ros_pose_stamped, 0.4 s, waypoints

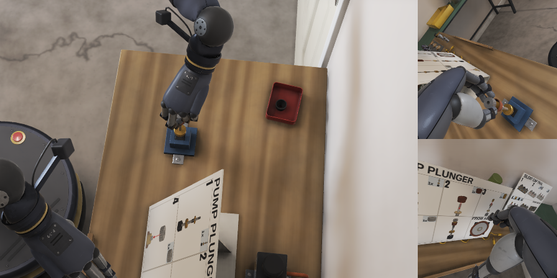R 622 -8 312, 0 0 -100, 100 0 0, 96, tips 15 -12 123, 21 106 124, 4 106 125, -13 107 122, -28 104 102. L 513 344 148, 0 0 -100, -14 99 0, 13, tips 15 -34 124, 23 -62 125, 6 -62 125, -10 -41 57, -22 -42 51. Base. Camera 927 -73 1360, -25 31 -92, 77 64 1
right_pose: {position: {x: 0.6219, y: -0.0079, z: 0.3119}, orientation: {x: 0.707, y: 0.707, z: 0.000, w: 0.000}}
right_gripper: {position: 0.0960}
right_thumb: {thumb_x: 0.0149, thumb_y: -0.0120, thumb_z: 0.1231}
right_index: {index_x: 0.0211, index_y: 0.1056, index_z: 0.1242}
right_middle: {middle_x: 0.0039, middle_y: 0.1063, middle_z: 0.1253}
right_ring: {ring_x: -0.0125, ring_y: 0.1067, ring_z: 0.1216}
right_little: {little_x: -0.0282, little_y: 0.1044, little_z: 0.1022}
left_pose: {position: {x: 0.5128, y: 0.3439, z: 0.1482}, orientation: {x: -0.068, y: 0.998, z: 0.002, w: 0.001}}
left_gripper: {position: 0.0130}
left_thumb: {thumb_x: 0.0154, thumb_y: -0.0336, thumb_z: 0.1240}
left_index: {index_x: 0.0233, index_y: -0.0617, index_z: 0.1248}
left_middle: {middle_x: 0.0056, middle_y: -0.0616, middle_z: 0.1250}
left_ring: {ring_x: -0.0096, ring_y: -0.0414, ring_z: 0.0569}
left_little: {little_x: -0.0218, little_y: -0.0419, little_z: 0.0514}
base: {forward: 0.0000, left: 0.0000, turn_left: 0.000}

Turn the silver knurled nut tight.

right_pose: {position: {x: 0.6221, y: -0.0080, z: 0.3119}, orientation: {x: 0.707, y: 0.707, z: 0.000, w: 0.000}}
left_pose: {position: {x: 0.5141, y: 0.3423, z: 0.1482}, orientation: {x: 0.315, y: 0.949, z: -0.002, w: -0.003}}
left_gripper: {position: 0.0000}
left_thumb: {thumb_x: 0.0141, thumb_y: -0.0457, thumb_z: 0.1206}
left_index: {index_x: 0.0226, index_y: -0.0558, index_z: 0.1232}
left_middle: {middle_x: 0.0063, middle_y: -0.0555, middle_z: 0.1221}
left_ring: {ring_x: -0.0106, ring_y: -0.0424, ring_z: 0.0559}
left_little: {little_x: -0.0213, little_y: -0.0412, little_z: 0.0518}
base: {forward: 0.0000, left: 0.0000, turn_left: -0.001}
